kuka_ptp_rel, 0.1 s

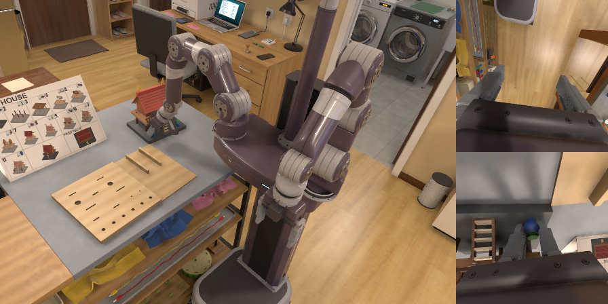R joints 92 40 42 93 -20 -25 6, 80 -617 43, 13 -48 -87, 97 22 3, 27. L joints 4 -10 21 128 1 40 -4, 301 203 298, 1 0 -100, 0 100 0, 94. Torso joints 835. Base. Camera 867 450 1013, -62 -48 -63, -68 73 11

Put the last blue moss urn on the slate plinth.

R: PTP_REL {A1 -0.01, A2 -0.01, A3 0.09, A4 0.01, A5 0.09, A6 -0.11, A7 -0.09}
R: GRIP(0.0)
L: PTP_REL {A1 0.10, A2 0.01, A3 0.00, A4 0.00, A5 0.03, A6 -0.01, A7 -0.12}
